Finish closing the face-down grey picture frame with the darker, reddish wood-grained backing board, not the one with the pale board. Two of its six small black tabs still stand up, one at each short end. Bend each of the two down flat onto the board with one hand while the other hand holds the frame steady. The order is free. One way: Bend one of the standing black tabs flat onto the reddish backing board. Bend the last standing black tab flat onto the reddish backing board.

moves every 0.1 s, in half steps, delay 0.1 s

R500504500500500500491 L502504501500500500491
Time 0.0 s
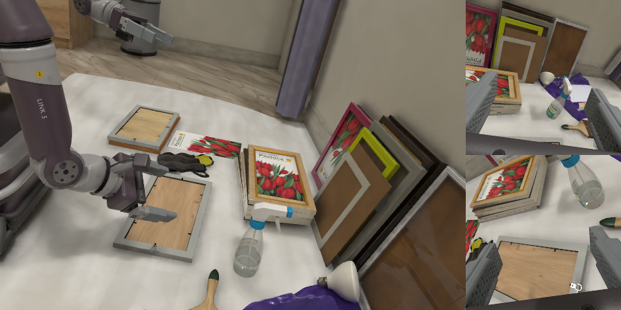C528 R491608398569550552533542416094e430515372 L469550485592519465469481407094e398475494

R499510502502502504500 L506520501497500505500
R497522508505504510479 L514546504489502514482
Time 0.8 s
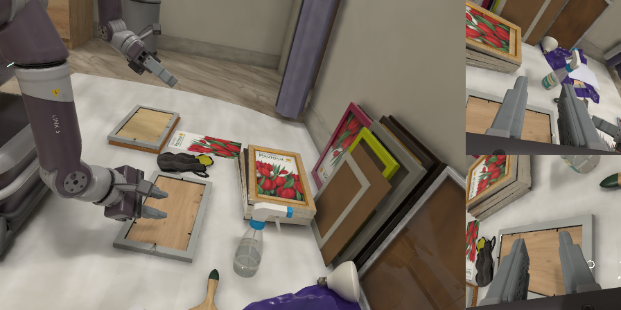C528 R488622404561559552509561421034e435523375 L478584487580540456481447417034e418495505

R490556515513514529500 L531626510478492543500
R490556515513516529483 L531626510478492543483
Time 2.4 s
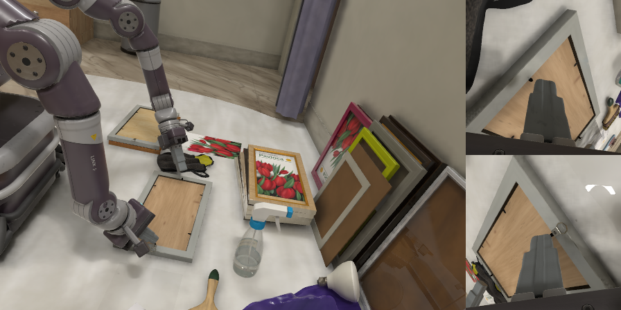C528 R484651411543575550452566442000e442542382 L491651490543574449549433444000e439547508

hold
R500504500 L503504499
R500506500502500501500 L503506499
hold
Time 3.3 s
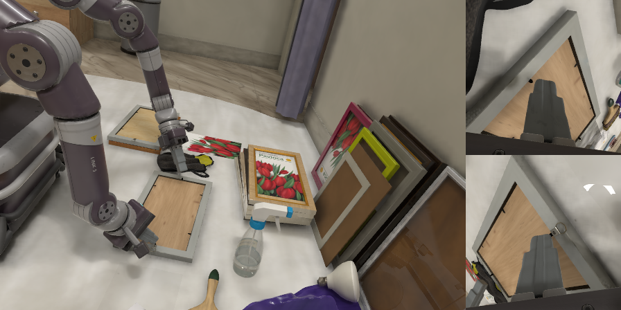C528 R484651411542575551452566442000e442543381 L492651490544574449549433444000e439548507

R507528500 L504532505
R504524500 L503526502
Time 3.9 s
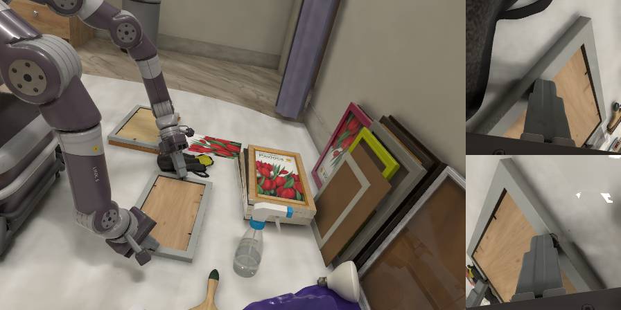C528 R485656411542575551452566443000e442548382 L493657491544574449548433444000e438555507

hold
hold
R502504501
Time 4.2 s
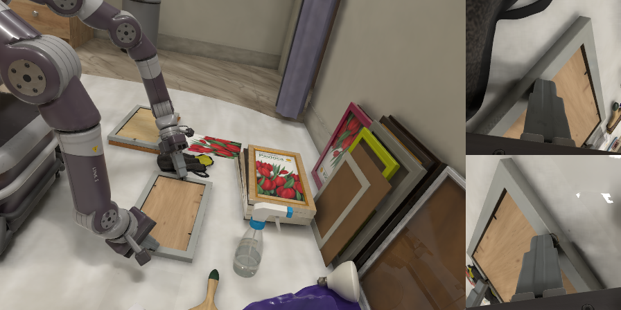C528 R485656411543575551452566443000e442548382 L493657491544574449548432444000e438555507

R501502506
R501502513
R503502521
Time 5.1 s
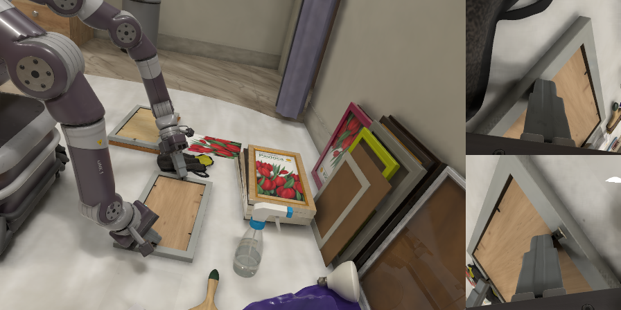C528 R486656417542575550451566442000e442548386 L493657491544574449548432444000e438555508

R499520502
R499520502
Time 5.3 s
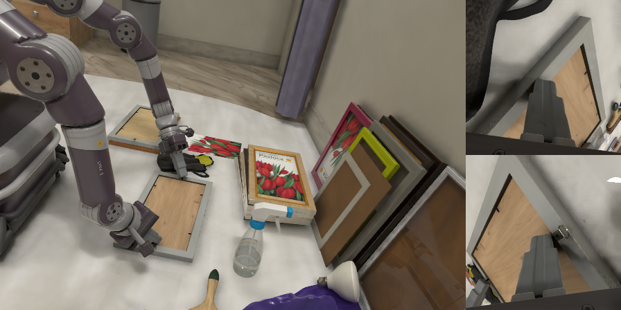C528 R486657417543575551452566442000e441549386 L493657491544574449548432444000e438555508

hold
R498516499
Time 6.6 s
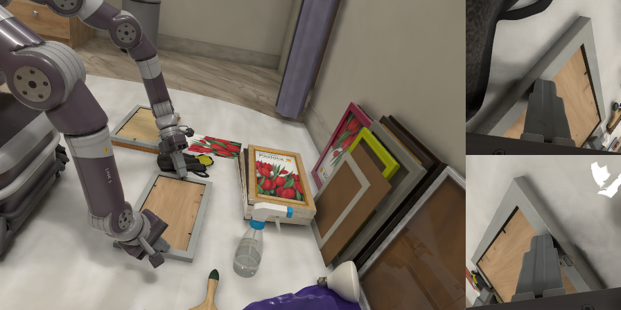C528 R492656411542575551452566443000e443550381 L493657491544574449548432444000e438555507

R497518501
hold
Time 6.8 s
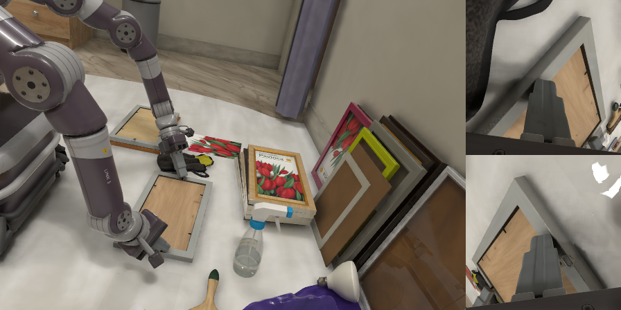C528 R492656411543574551452567443000e443550381 L493657491544574449548432444000e438555507

hold
L498508499
R494518501 L498500496
L497498489
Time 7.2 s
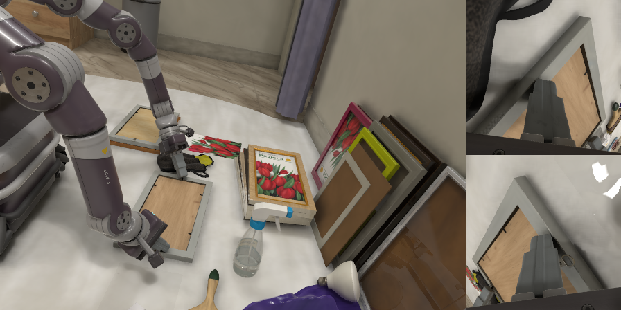C528 R492656411543574551452567443000e443550381 L492657491544574449548433444000e438554507

L497498482
L498504477
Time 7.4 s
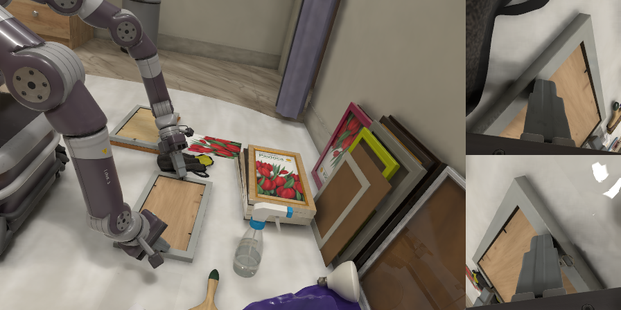C528 R492656411543574551453567443000e443550381 L492656489544574449549433444000e439552506

L498506477
L498508480
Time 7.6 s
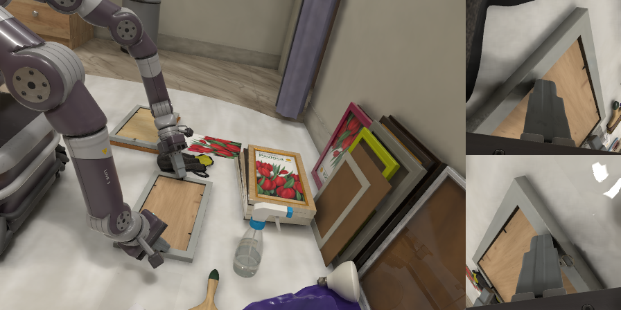C528 R492656411543574551453567443000e443550381 L492656488544574450549433444000e439552505

L499510487
L500514493
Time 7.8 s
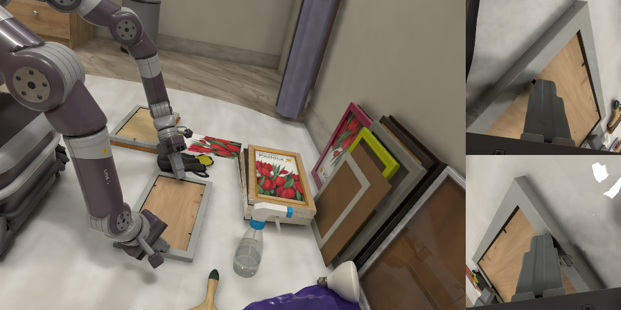C528 R492656411543574551453567443000e443550381 L492656486544575450549433443000e439552504

L498518496
L499522497
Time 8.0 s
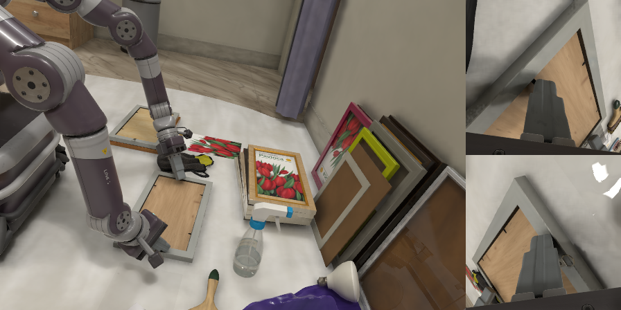C528 R492656411543574551453567443000e443550381 L492656486544574450548433443000e439553504

L498522499
hold
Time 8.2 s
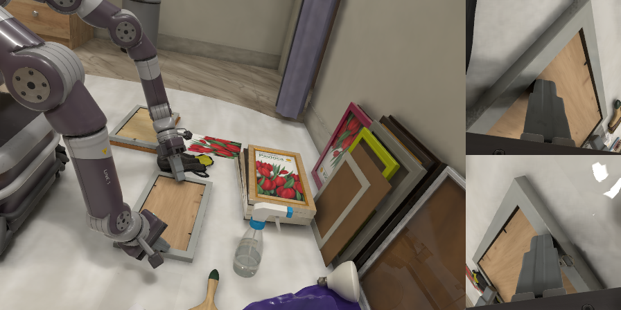C528 R492656411543574551453567443000e443550381 L492658485544574449548433443000e439554504

hold
R494514501 L500506500
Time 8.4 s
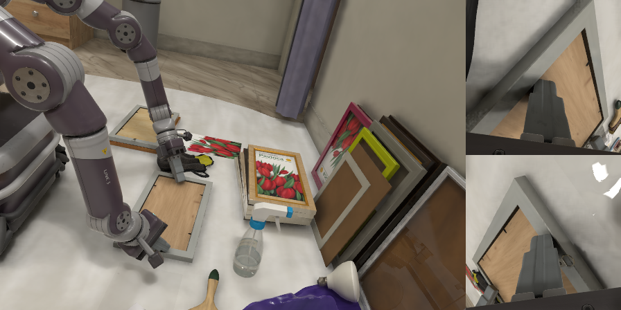C528 R492656411543574551453567443000e443550381 L492658485544574449548433444000e439554504

R494510501 L500496500
R494504501 L497478501
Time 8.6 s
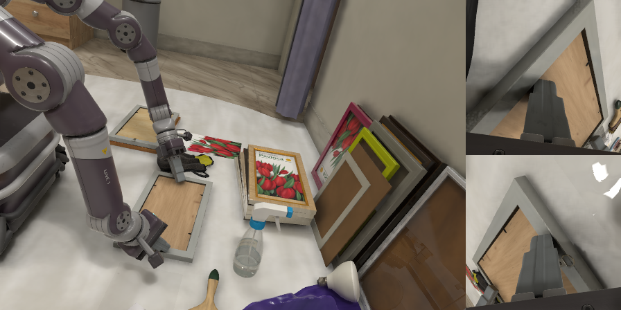C528 R492656411543574551452567443000e443550381 L492658485544574449548433444000e439553504

R494492501 L496456502
R495460497 L494432510
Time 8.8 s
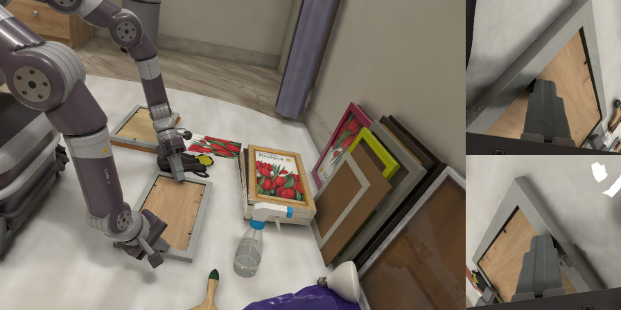C528 R491656411542575551452566443000e443549382 L491654485544574449549433444000e440548504

R493428493500500500540 L483418515500500500540
R486410484500500500540 L477414521500502500540
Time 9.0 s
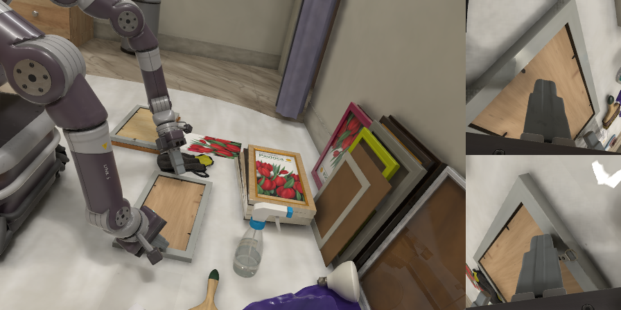C528 R491650411543575551452566443000e443541381 L490646487544574450548433444000e439538506

R477410476499500502540 L474424524499502502540
R475422472499500502540 L475442522499500502540
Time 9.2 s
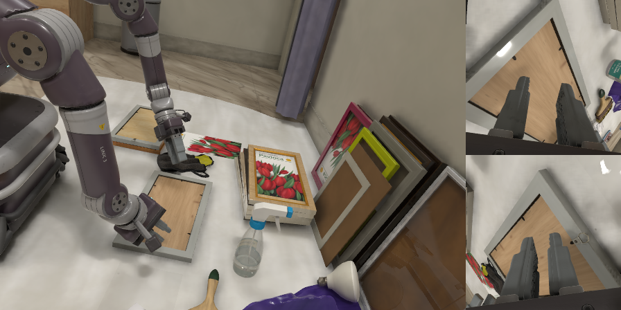C528 R489640409543575550452566442040e442530379 L487637489544574450548433443054e438529508

R475440475502498501540 L478458517499500502538
R483470485502498501525 L486480510
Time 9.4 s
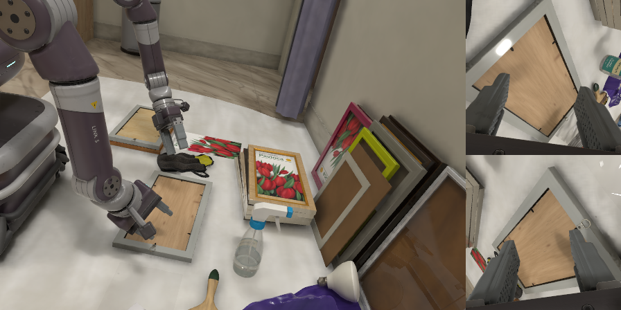C528 R486632406543575550452566442080e440523377 L485631491544574450549433444093e436524509

hold
hold
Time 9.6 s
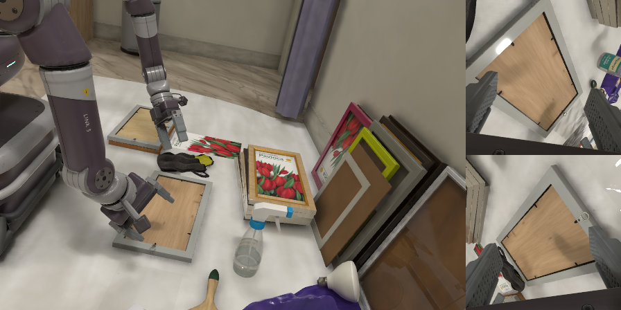C528 R485629404542575550452566442094e440521377 L483629492544574449549433444094e436523510

hold
hold
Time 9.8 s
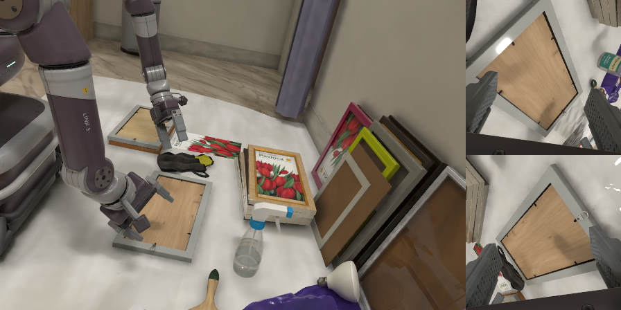C528 R485629405542575551452566442094e440521377 L483629492544574449549433444094e436523510

hold
hold
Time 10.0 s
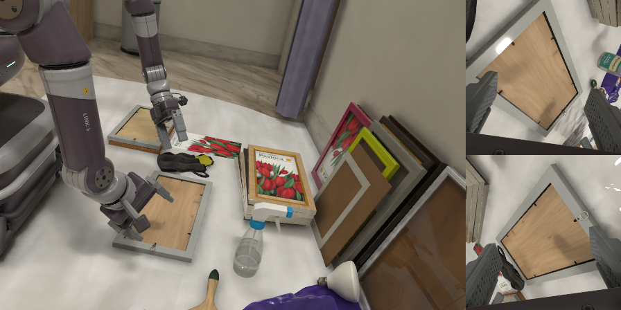C528 R485629405542575551452566442094e440521377 L483629492544574449549433444094e436523510

hold
hold
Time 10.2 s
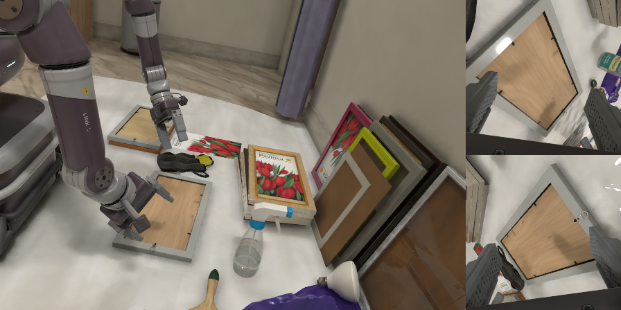C528 R485629405542575551452566442094e440521377 L483629492544574449549433444094e436523510

hold
hold
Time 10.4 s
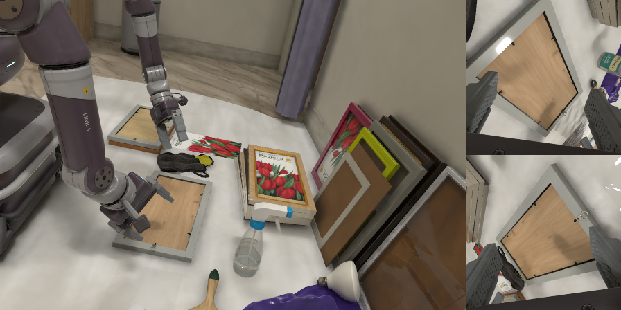C528 R485629405542575551452566442094e440521377 L483629492543574449549433444094e436523510

hold
hold
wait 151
done
